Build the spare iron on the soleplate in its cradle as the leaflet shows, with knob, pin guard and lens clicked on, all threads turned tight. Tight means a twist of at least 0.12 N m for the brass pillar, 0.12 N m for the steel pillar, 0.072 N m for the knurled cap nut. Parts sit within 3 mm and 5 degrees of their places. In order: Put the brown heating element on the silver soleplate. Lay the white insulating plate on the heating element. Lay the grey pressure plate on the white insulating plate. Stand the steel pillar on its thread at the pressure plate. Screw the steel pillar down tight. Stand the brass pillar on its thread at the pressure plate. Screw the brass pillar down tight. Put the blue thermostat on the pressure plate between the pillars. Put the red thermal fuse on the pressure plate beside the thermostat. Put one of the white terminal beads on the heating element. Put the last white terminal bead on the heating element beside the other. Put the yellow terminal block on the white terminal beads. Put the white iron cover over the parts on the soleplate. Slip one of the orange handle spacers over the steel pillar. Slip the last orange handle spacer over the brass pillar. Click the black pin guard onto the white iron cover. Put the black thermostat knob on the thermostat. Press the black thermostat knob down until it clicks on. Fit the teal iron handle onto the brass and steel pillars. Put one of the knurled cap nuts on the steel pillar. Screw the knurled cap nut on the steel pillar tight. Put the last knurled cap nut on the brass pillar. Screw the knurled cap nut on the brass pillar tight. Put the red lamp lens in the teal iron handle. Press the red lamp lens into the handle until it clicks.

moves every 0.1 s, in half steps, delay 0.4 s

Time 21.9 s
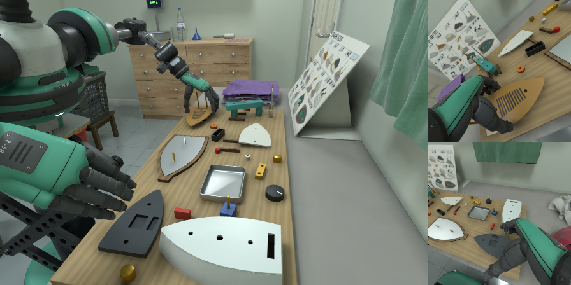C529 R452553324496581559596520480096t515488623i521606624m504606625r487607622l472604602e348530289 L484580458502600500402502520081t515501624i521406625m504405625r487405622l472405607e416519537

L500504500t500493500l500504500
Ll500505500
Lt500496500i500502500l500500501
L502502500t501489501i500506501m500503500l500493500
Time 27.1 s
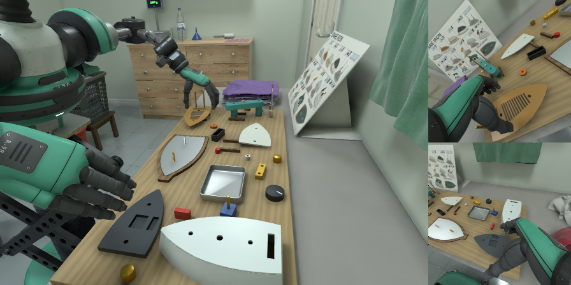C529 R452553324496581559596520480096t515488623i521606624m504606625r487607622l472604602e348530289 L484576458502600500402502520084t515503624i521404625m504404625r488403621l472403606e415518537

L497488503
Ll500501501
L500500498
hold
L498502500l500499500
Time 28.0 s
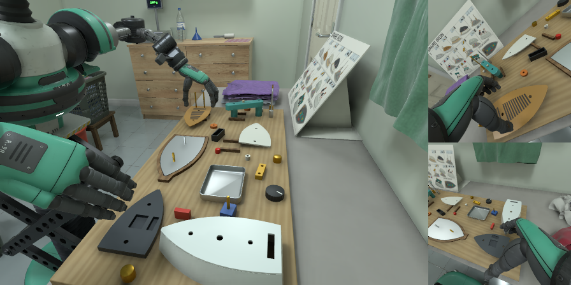C529 R452553324496581559596520480096t515488623i521606624m504606625r487607622l472604602e348530289 L484574458502600500402502519082t515502624i521405625m504405625r488404621l473405607e415517537

L498516500
hold
hold
hold
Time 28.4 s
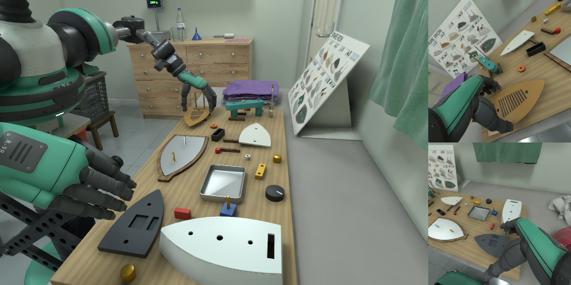C529 R452553324496581559596520480096t515488623i521606624m504606625r487607622l472604602e348530289 L482579459502600500401502517082t515502624i521405625m504405625r488404621l473405607e414517537

L500496500
L502492500
L502488500
L502488500t501499500
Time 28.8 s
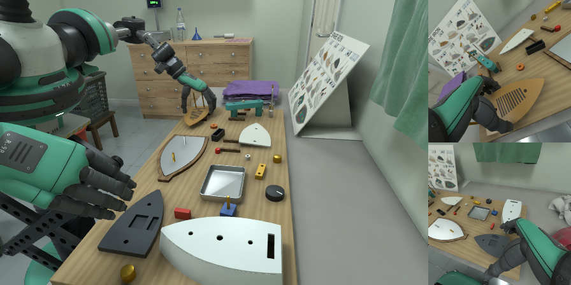C529 R452553324496581559596520480096t515488623i521606624m504606625r487607622l472604602e348530289 L482580459502600500401502517082t515502624i521405625m504405625r488404621l473405607e415517537

hold
hold
hold
Lt500501500
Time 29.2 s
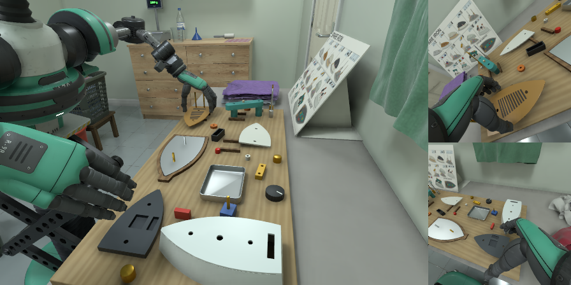C529 R452553324496581559596520480096t515488623i521606624m504606625r487607622l472604602e348530289 L482579459502600500401502517082t515502624i521405625m504405625r488404621l473405607e414517537

hold
L498506500
L496514501498500500500
hold
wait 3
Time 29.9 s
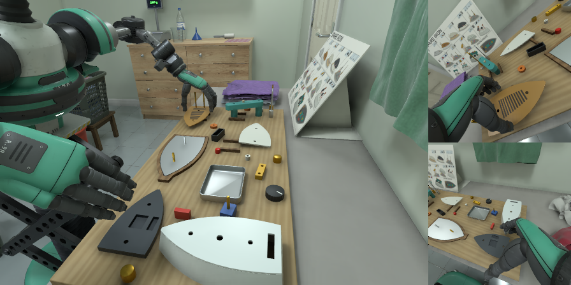C529 R452553324496581559596520480096t515488623i521606624m504606625r487607622l472604602e348530289 L482579459502600500401502517082t515502624i521405625m504405625r488404621l473405607e414517537

Lt500497500i500503500m500503500r500504500l500503501
L500502502t500494500i500506500m500505500r500506500l500505502
Lm500505500r500506500l500505502
Lt500494500i500501500m500499500r500506500l499505501
L500502500i500503500m500501500r500505500l500502500
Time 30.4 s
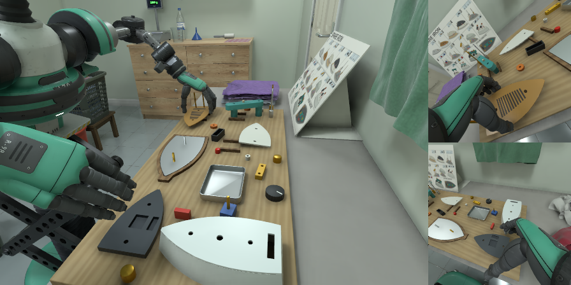C529 R452553324496581559596520480096t515488623i521606624m504606625r487607622l472604602e348530289 L482580459501600499401502517082t515502624i521405625m504405625r488404621l473405607e414517537

L500504500t500487501i500507501m500503500
Lt501479500i499512501m500507500
Lt501475500i499513501
L500504500t501475499i499513500
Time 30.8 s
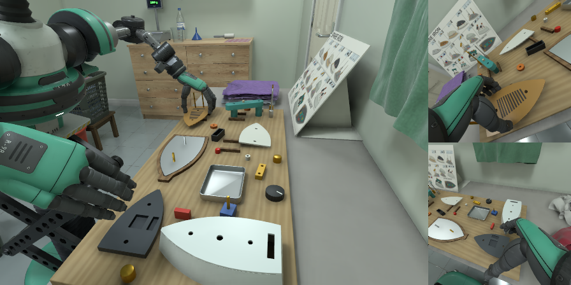C529 R452553324496581559596520480096t515488623i521606624m504606625r487607622l472604602e348530289 L482580459501600499401502517076t515499624i521409625m504408625r488411621l473411609e414517537

Lm500506500
hold
hold
hold
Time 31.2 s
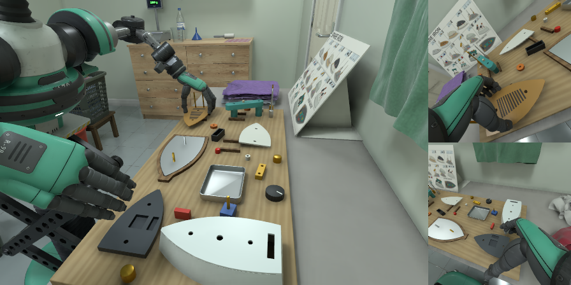C529 R451553324496581559596520480096t515488623i521606624m504606625r487607622l472604602e348530289 L482580459501600499401502517074t515498624i521410626m504408625r488413621l473412609e414517537

L502504500
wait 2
L502500502
L502496502
L502494500
L502490500500500500500
hold
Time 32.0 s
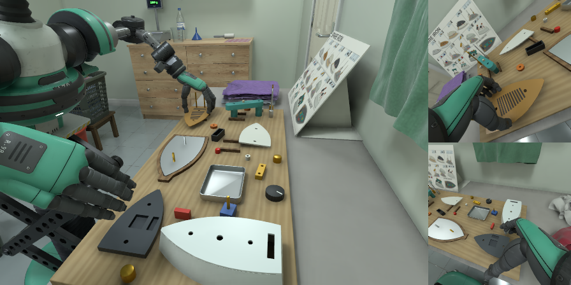C529 R451553324496581559596520480096t515488623i521606624m504606625r487607622l472604602e348530289 L481580459501600499401501517069t515495625i521412626m504409625r488414621l473412609e414517537

hold
hold
hold
hold
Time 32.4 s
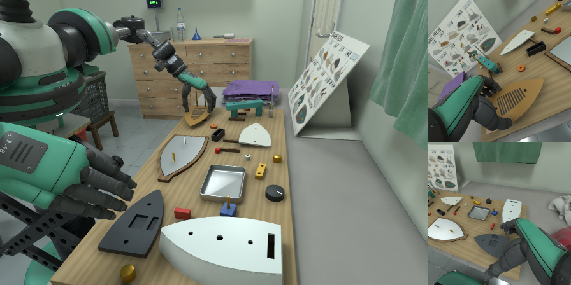C529 R452553324496581559596520480096t515488623i521606624m504606625r487607622l472604602e348530289 L482579459501600499401501517069t515494625i521412626m504408626r488414621l473412609e414517537

L500492500
L500488500
L502490500
hold
L500498500
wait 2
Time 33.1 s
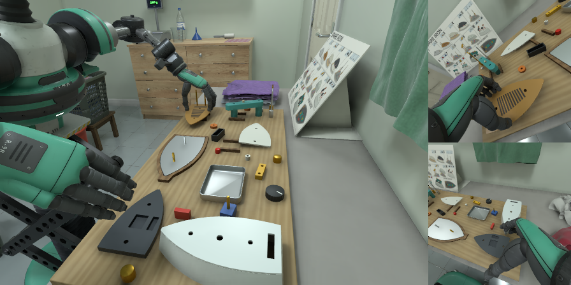C529 R452553324496581559596520480096t515488623i521606624m504606625r487607622l472604602e348530289 L482578459501600499401501517069t515494625i521412626m504408626r488414621l473412609e414516537

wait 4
L499498494
L499498488
L499498486
L499498486
L499498486
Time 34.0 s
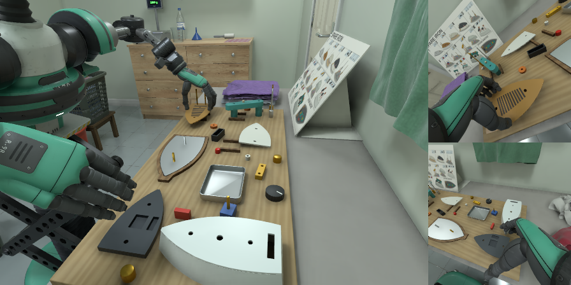C529 R452553324496581559596520480096t515488623i521606624m504606625r487607622l472604602e348530289 L482577459501600499401501517069t515494625i521412626m504408626r488414621l473412609e414516537

L499498486
L499498486500500502500
L499498486
L499498486
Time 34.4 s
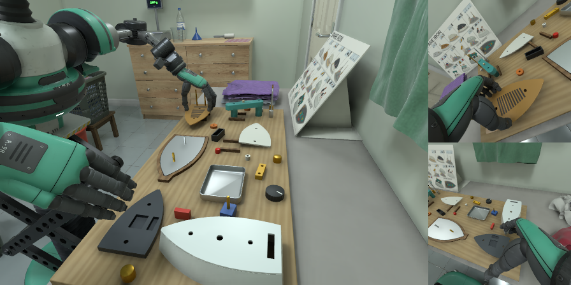C529 R452553324496581559596520480096t515488623i521606624m504606625r487607622l472604602e348530289 L482577456501600499401501517069t515494625i521412626m504408626r488414621l473412609e416519536

L499498486
L497498486
L497498486
L497498486
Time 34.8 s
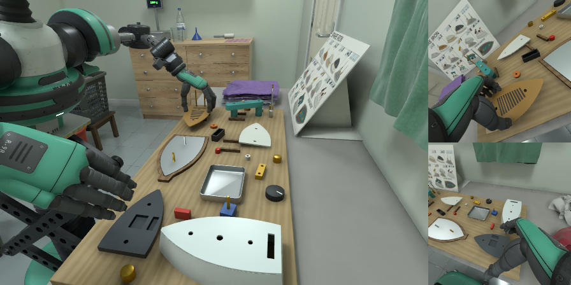C529 R452553324496581559596520480096t515488623i521606624m504606625r487607622l472604602e348530289 L482577453500600499401500517069t515494625i521412626m504408626r488414621l473412609e420523535

L499498486500502500500
L499498486
L497498486
L497498486
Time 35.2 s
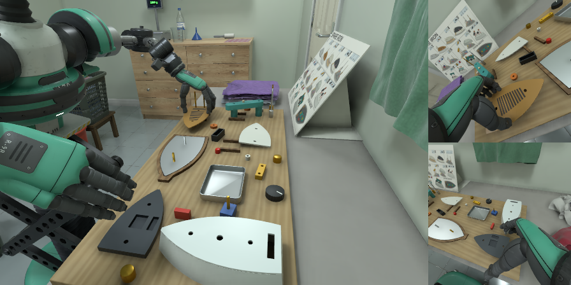C529 R452553324496581559596520480096t515488623i521606624m504606625r487607622l472604602e348530289 L481577450500600499401500517069t515494625i521412626m504408626r488414621l473412609e422527534

L497498486
L497498486
L497498486
L497498486
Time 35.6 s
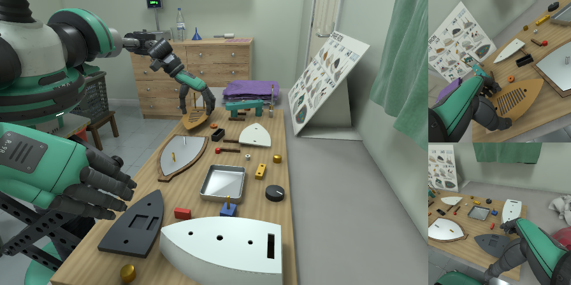C529 R452553324496581559596520480096t515488623i521606624m504606625r487607622l472604602e348530289 L481576447500600499402500518069t515494625i521412626m504408626r488414621l473412609e425530532

L497498486
L497498486
L497498486
L497498486
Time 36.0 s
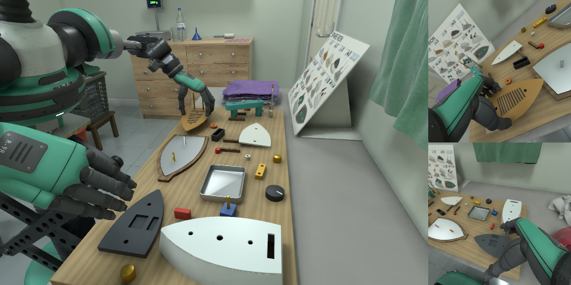C529 R452553324496581559596520480096t515488623i521606624m504606625r487607622l472604602e348530289 L480576444500600499402500518069t515494625i521412626m504408626r488414621l473412609e428534530

L497498488500500498500
L497496486
L495496487
L497498486
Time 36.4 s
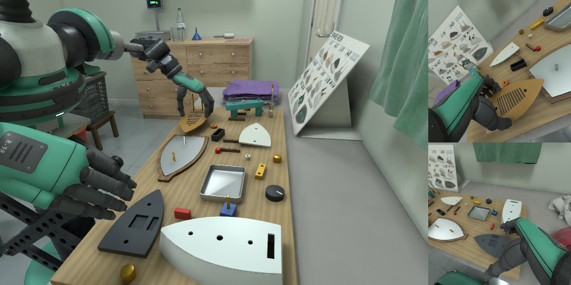C529 R452553324496581559596520480096t515488623i521606624m504606625r487607622l472604602e348530289 L480576441500600499402500518069t515494625i521412626m504408626r488414621l473412609e430537528

L499498486500502500500
L499498486
L497498486
L497498486
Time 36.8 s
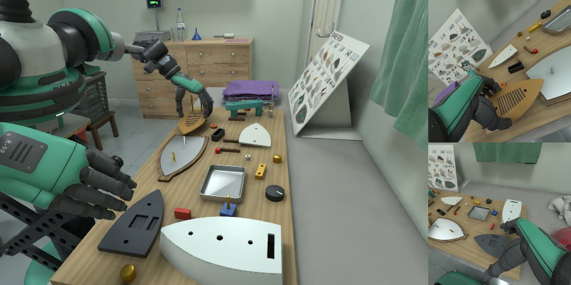C529 R452553324496581559596520480096t515488623i521606624m504606625r487607622l472604602e348530289 L479576438501600499402501518069t515494625i521412626m504408626r488414621l473412609e432539526

L497498486
L497498486
L497498486
L499498486
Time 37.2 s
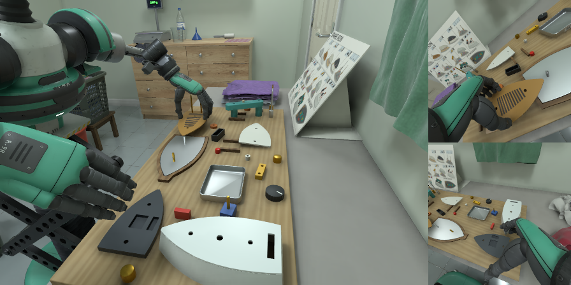C529 R452553324496581559596520480096t515488623i521606624m504606625r487607622l472604602e348530289 L479575435501600499402501519069t515494625i521412626m504408626r488414621l473412609e435542523

L499498486
L497498488
L497498486
L497498486
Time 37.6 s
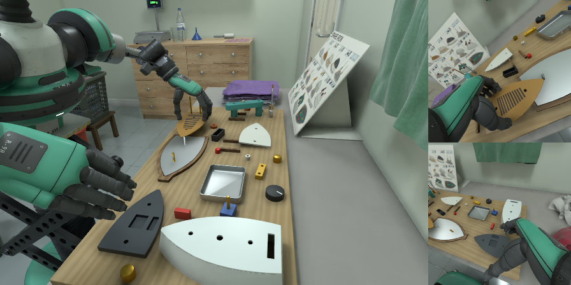C529 R452553324496581559596520480096t515488623i521606624m504606625r487607622l472604602e348530289 L478575432501600499402501519069t515494625i521412626m504408626r488414621l473412609e437544520

L499498486
L499498486
L499498486
L497498486t503481497i500511499m500514499r500502500l500502500
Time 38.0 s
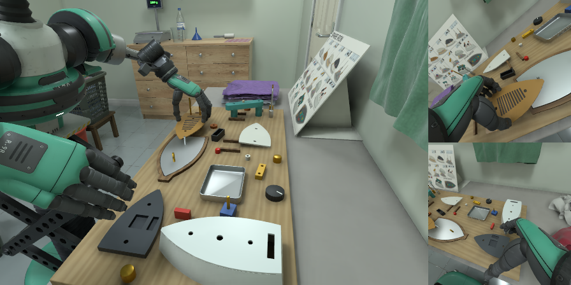C529 R452553324496581559596520480096t515488623i521606624m504606625r487607622l472604602e348530289 L478575429501600499402501519069t514494625i521412626m504408626r488414621l473412609e440547518

L497498486t501486496i500513498m500513498r500508500l500507500
L497500486t499505501i501501500m500501500r500502500l499502500
L498500492500502500500t499506503i501501501m500501501r500505500l499505500
Lt499506503i500501501m500504501r500505500l500505500
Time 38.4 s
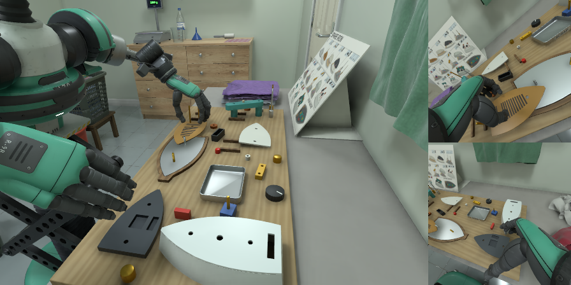C529 R452553324496581559596520480096t515488623i521606624m504606625r487607622l472604602e348530289 L478575426501600499402501519042t516475624i520422625m504414625r488414621l473412609e442548514

Lm500505500r500505500l500505500
Lt500496500i500506500m500506500r500505500l500505500
Lt500496500i500505500m500505500r500505500l500505500
Lt500496500i500505500m500505500l500505500
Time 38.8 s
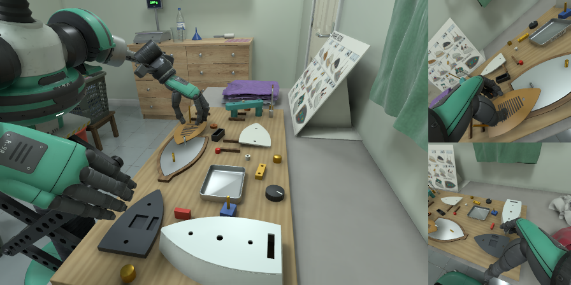C529 R452553324496581559596520480096t515488623i521606624m504606625r487607622l472604602e348530289 L477575424501600499402501520035t515474624i521428625m504420625r488419621l472418609e443550512

Lt500497500i500506500m500505500r500504500l500505500
Lt500497500i500505500m500505500r500504500l500505500
Lt500496500i500505500m500505500r500504500l500505500
Lt500496500i500506500m500505500r500504500l500505500
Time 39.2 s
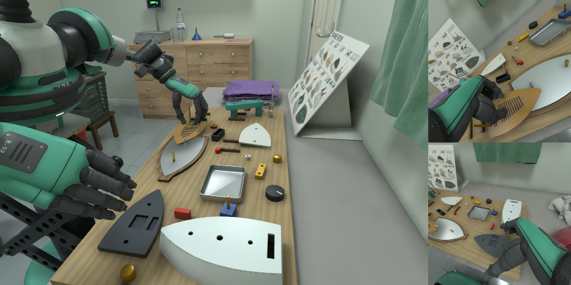C529 R452553324496581559596520480096t515488623i521606624m504606625r487607622l472604602e348530289 L477575424501600499402501520024t515470625i521435625m504428625r488426621l473425609e443550512

Lt500496500i500506500m500505500r500504500l500505500
Lt500496500i500506500m500505500r500504500l500505500
Lt500496500i500506500m500505500r500504500l500505500
Lt500496500m500505500r500504500l500505500
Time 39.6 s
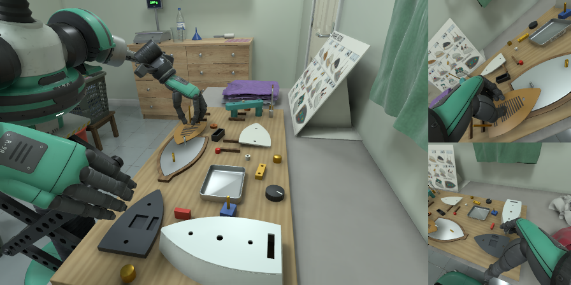C529 R452553324496581559596520480096t515488623i521606624m504606625r487607622l472604602e348530289 L477575424501600499402501520014t515467625i521441626m504434625r488431621l473431609e443550512

Rt500501500i500499500m500499500r500499500l500499500 Lt500496500m500506500r499504500l500505500
R503502512498500500500t500506501i500494501m500493500r500493500l500495503 L502494510498502500500t500495500m500506500r499504500l500505500
R507506529496500499500t500509501i500493501m500494500r500493500 L507484523496506501500m500506500r500504500l500505500
R511508551492500500500t500517504i500488502m500493500r500491500l500494503 L513474540494512501500t500495498i500503499m500501499r500506500l500506500
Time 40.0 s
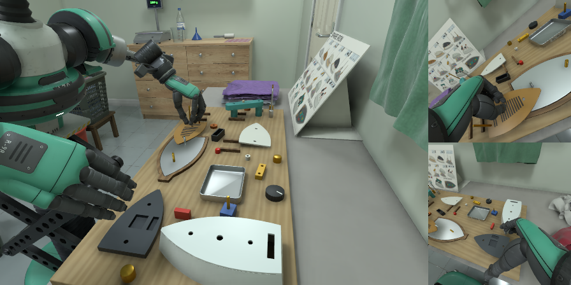C529 R452553324496581559596520480096t515488623i521606624m504606625r487607622l472604602e348530289 L477575424501600499402501520003t515462625i521448626m504440626r488436621l472437609e443550512

R516510564490500500500t500504500i500497500m500498500r500498500l500501499 L519468555493518504500t500494498m500500499r500509500l500505500
R520514580487498499500t500501500i500499500r500496500l500499501 L522460569491524504500m500500499
R522516591485498499500t501517500i500493501m500495500r500498500l500498501 L525454576489528505500l500501500
R524516599483500498500t500498499i500499500m500497500 L526450580487530507500r500501500
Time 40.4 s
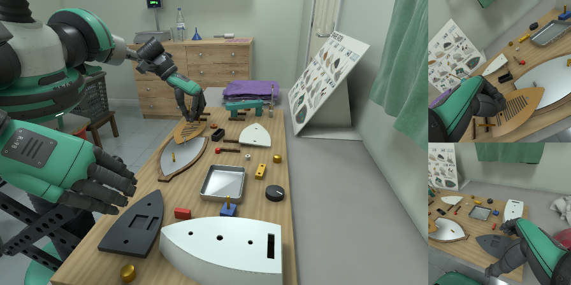C529 R453554328496582557596519479090t515495624i521599625m504601625r488600622l472600605e348529289 L478573427501600497403501523000t515459625i521448626m504447626r487441621l472443609e441548515

R527518601481500498500t500508500i500495500m500496500 L529448584487532507500i499504498
R527518601481498498500t499490498i500504499m500499500e615418509 L531446583487530507500r501500500
R527518603481498498500 L532448579487528507500
R525518603479500499500 L526456570488524509500
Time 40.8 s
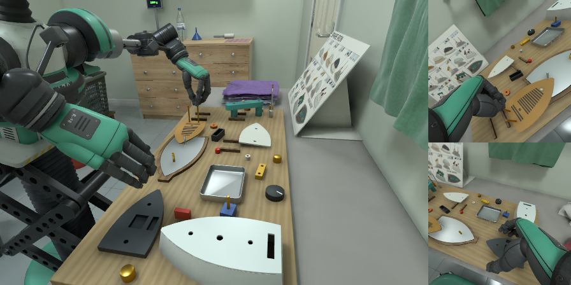C529 R456557343495587550596517479080t515502625i521595626m504598625r488596622l472599605e358521286 L482565440497600492407500538000t515458624i521448626m504447625r487448621l472447609e427531531

R525520603479500499500t500497500 L522464561491520506500
R525518603479500497500 L514484544495516505500
R525518603481500498500e627450599 L508506525497512503500r499500500
R523518603481498498500e613460612 L503514512498506502500
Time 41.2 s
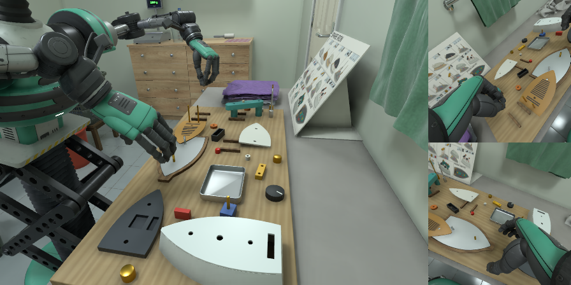C529 R462562366496594535597512478079t515500624i521595626m504595625r488596622l472596606e382504288 L489553459488598484419500559000t515457624i521448626m504447625r488449621l472447609e413513537

R523518603481498498500e601476621 Li500504499
R523520603481498498500e587488624 L498502500
R523520603481498498500e572494627
R520520600481498498500
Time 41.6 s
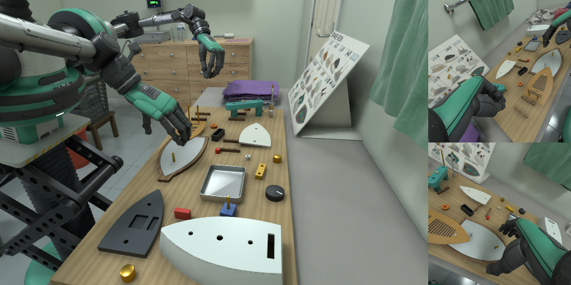C529 R468567387497598520597508476081t515499625i521595626m504595625r488596622l472596606e411492305 L492551467483597481426500567000t515457624i521448626m504447625r488449621l472447609e412512537

R519520596483498498500
R519518586487498497500
R516514572489500498500e526536578
R512510555491500498500e524550550 Le500500500
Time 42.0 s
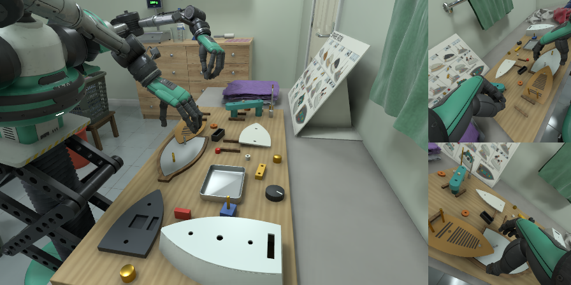C529 R472571406498600507597504477081t515499625i521595626m504595625r488596622l472596606e430488332 L492552467483597482426500567000t515457624i521448626m504447625r487449621l472447609e412512537

R508508537e519552529
R505506521498500498500e510530516
Re504512507
hold
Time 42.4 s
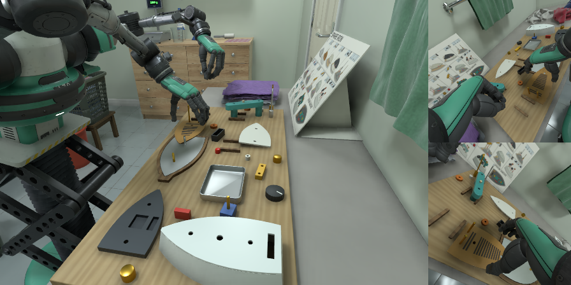C529 R477574425499600495597500477081t515499625i521595626m504595625r488596622l472596606e438493354 L492552467483597482426500567000t515457624i521448626m504447625r487449621l472447609e412512537

hold
hold
hold
R497516505500496500500e505520495
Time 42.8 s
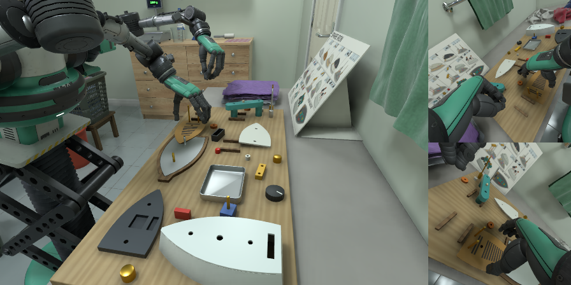C529 R478576430500600492597498477081t515499625i521595626m504595625r488596622l472596606e441500359 L492552467483597482426500567000t515457624i521448626m504447625r487449621l472447609e412512537

R494530508500492502500e509538494
R493532506500492502500e508540492
R498526500502494500500e506532490
R498516500
Lt500497498i500503499
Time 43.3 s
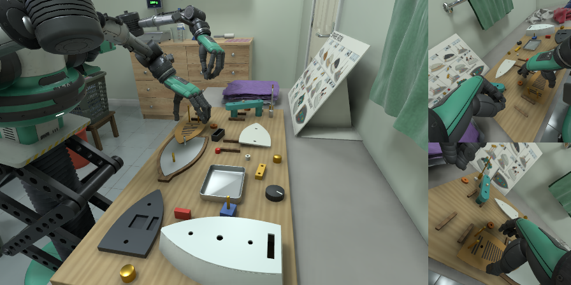C529 R478576430500600493597498478081t515499625i521595626m504595625r488596622l472596606e441502358 L492552467483597482426500567000t515457624i521448626m504447625r487449621l472447609e412512537

hold
R500502500
Rt501502500i500498500m500497500r500497500l501490503
Rt501504500i500496500m500495500r500495500l501487503
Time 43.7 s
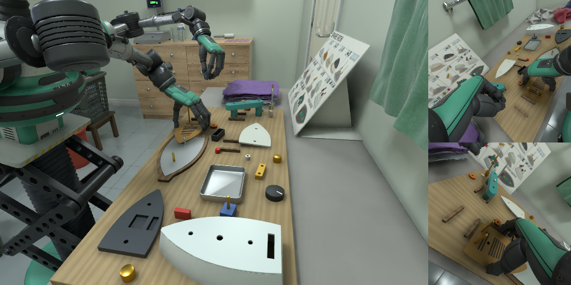C529 R477582431500600494599499483082t515498624i521595626m504595625r488596622l472596606e442508357 L492552467483597482426500567000t515457624i521448626m504447625r487449621l472447609e412512537

Ri500496500m500495500r500495500
Rt500505500i500496500m500495500r500495500l500494500 Lt501496499
Rt500506500i500495500m500495500r500495500l500496500 Li499503499
Rm500495500r500495500l500496500
